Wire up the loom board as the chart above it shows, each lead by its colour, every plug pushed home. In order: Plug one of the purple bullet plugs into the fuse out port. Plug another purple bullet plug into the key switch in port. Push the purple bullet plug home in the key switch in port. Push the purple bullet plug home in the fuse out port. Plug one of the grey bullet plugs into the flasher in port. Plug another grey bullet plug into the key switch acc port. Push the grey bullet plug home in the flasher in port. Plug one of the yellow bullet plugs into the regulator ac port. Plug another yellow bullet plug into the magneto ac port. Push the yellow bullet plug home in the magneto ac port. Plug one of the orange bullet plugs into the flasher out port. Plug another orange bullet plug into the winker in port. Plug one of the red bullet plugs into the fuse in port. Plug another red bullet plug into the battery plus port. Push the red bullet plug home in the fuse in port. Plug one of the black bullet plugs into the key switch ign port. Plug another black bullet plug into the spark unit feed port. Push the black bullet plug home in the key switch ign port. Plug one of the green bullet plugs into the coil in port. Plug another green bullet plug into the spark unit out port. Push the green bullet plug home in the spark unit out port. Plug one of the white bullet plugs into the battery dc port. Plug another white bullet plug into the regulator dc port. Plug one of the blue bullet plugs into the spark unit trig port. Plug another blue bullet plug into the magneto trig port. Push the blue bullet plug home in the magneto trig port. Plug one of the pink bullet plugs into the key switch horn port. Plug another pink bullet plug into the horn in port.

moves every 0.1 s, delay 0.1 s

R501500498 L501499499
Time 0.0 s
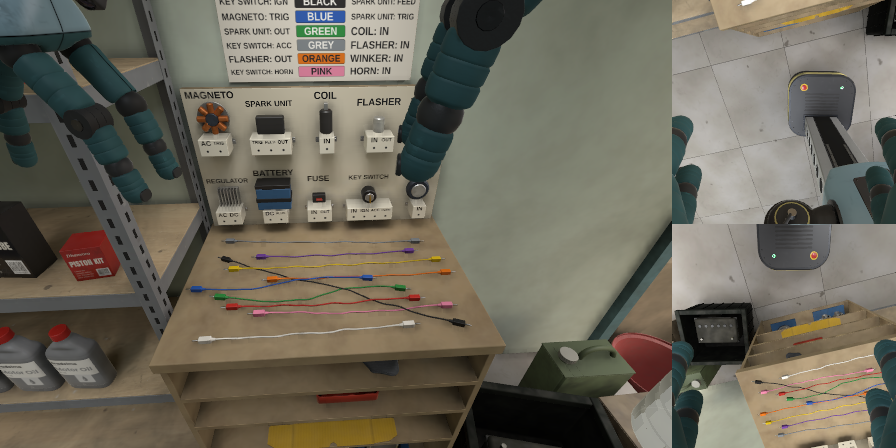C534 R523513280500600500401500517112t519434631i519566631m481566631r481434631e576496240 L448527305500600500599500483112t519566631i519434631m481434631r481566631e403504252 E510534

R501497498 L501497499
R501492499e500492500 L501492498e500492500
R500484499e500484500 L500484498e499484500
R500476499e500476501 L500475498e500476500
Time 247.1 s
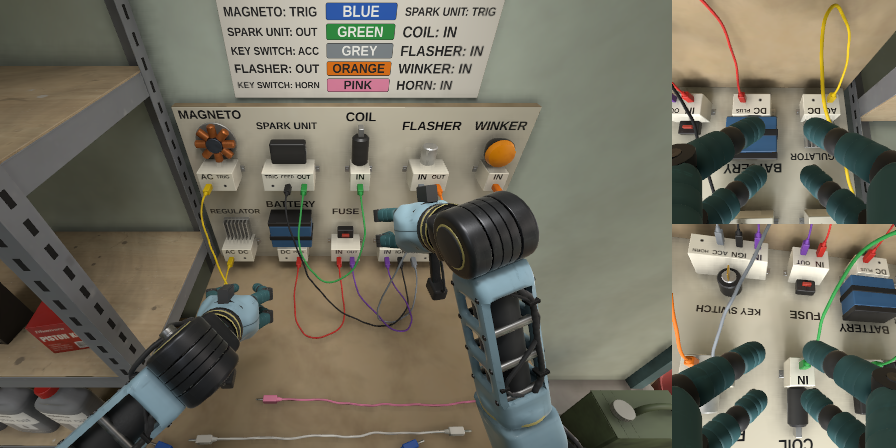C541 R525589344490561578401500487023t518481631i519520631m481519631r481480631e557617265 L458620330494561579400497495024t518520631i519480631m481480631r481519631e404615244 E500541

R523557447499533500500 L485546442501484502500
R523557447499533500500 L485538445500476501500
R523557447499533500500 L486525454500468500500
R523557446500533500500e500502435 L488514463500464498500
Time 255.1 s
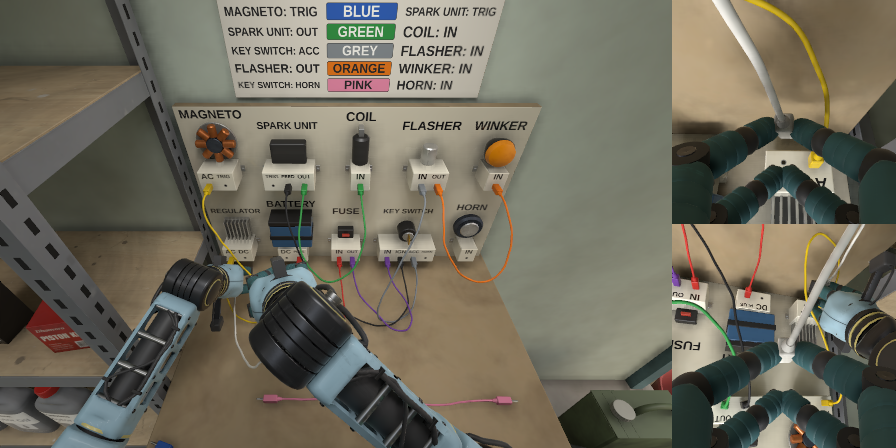C541 R476600327473562574406500466005t519492629i519512630m481503630r481494630e543617263 L442645365500573568400500499006t518511630i519489630m481494630r481504631e419618256 E500541

L501504509517501500500t500475486i500536474m500535472r500463469
L501502504511500500500t501472482i500540468m500539466r500460463
Lt501470480i500543463m500541461r500457458
Lt500474484i500538470m500537469r500461466
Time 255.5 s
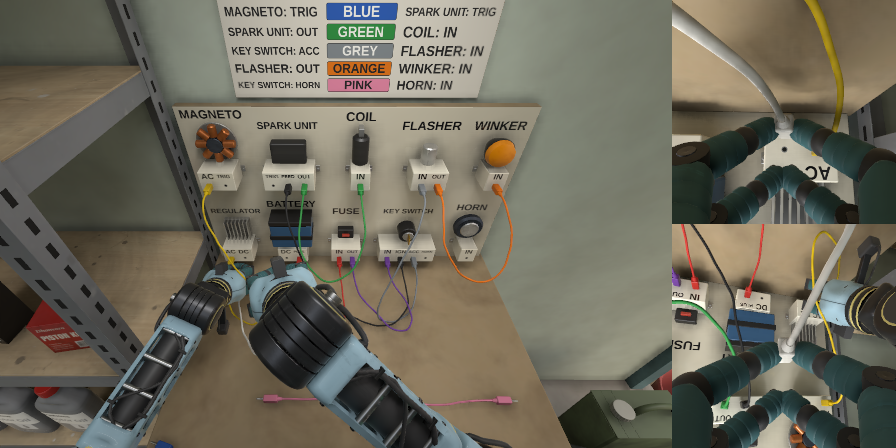C541 R476600327473562574406500466005t519492629i519512630m481503630r481494630e543617263 L442646370500557582400501500005t518511629i519489630m481495630r481504631e420620251 E500541

Lt500479489i500532478m500531477r500467475
Lt500485493i500525486m500524485r500474483
hold
hold
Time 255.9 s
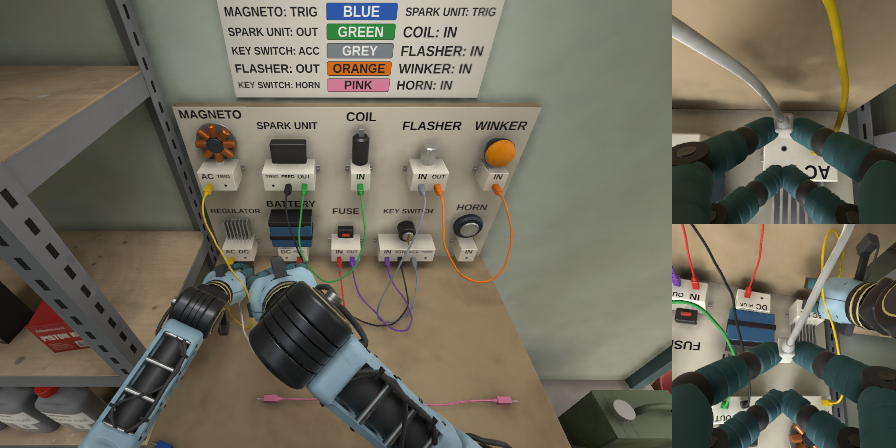C541 R476600327473562574406500466005t519492629i519512630m481503630r481494630e543617263 L442646370500556583400500499005t519511629i519489630m481494630r481504631e420620251 E500541

hold
hold
L501499500
hold
L501498502503503501500
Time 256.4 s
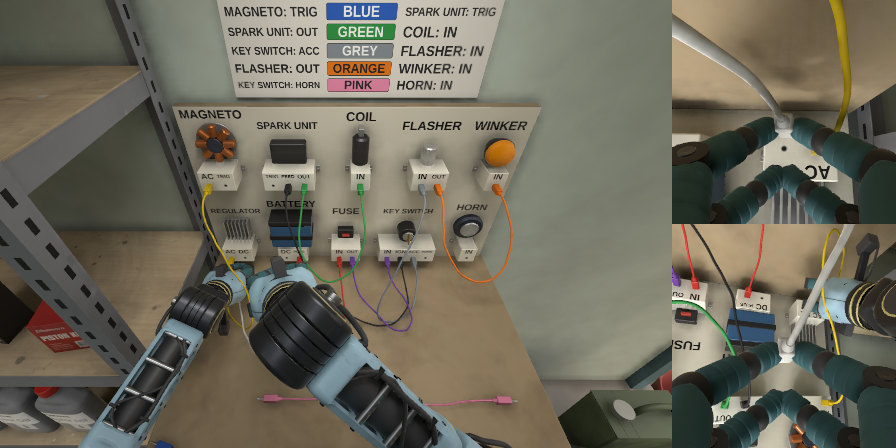C541 R476600327473562574406500466005t519492629i519512630m481503630r481494630e543617263 L442646370500556583400500499006t519511630i519489630m481494630r481504631e420620251 E500541

Rt500531478i501454456 L501496508510509502500
L500495513514513503500
L500495515511510502500t500483492i501527484m500526483r500472481
L500497513t500479489i501532479m500531478r500467475
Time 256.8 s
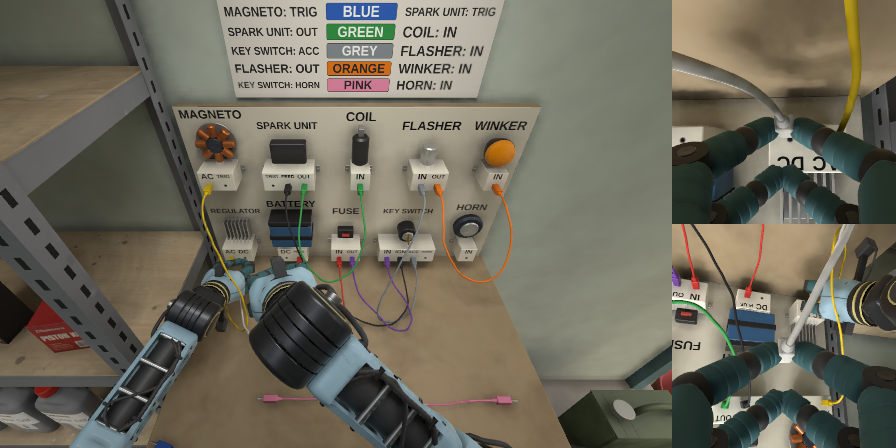C541 R476600327473562574406500466005t519491629i519512630m481503630r481494630e543617263 L442645373507547588400498509006t519511630i519489630m481494630r481504631e417619251 E500541

L501498510t500478488i501533478m500532476r500466474
L501499508t500484492i500526485m500525484r500473482
L501498506t500484493i500525486m500524485r500474483
L501498506502500500500
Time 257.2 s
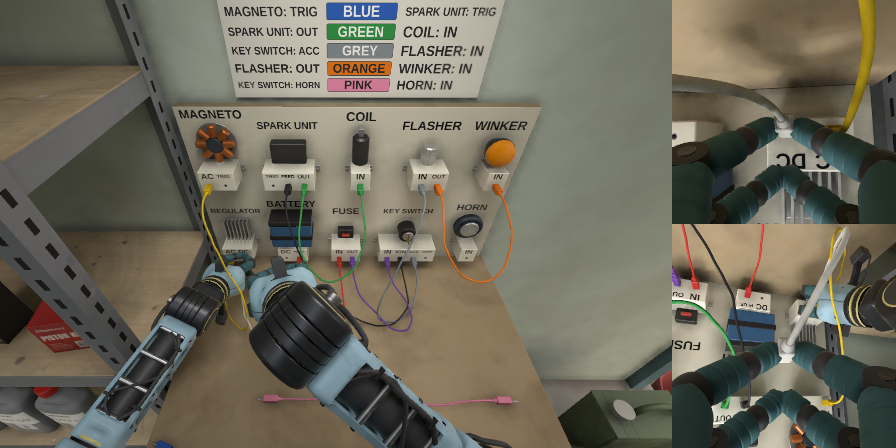C541 R476600327473562574406500466005t519491629i519512630m481503630r481494630e543617263 L442645377509544589401497512006t519511630i519489630m481494630r481504631e416618254 E500541

L500497506505498499500
L500497505507497499500
Lt500483491i500527484m500526483r500472481
L501498503t500479489i500532479m500531478r500467475
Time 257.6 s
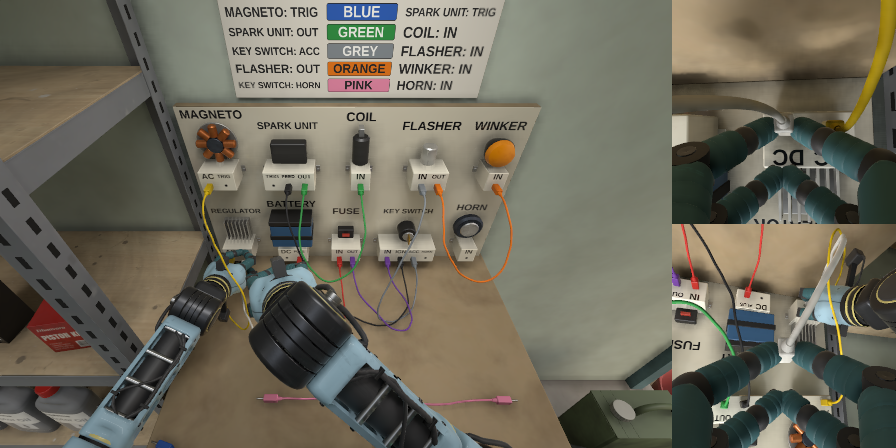C541 R476600327473562574406500466005t519491629i519512630m481503630r481494630e543617264 L442644379508540591400497509006t519511630i519489630m481494630r481504631e419618255 E500541

R501500500 Lt500475486i500536474m500535472r500463469
Lt499473482i500540468m500539466r500460463
Lt499470480i500543463m500541461r500457458
Lt499468477i500545457m500543455r500455451
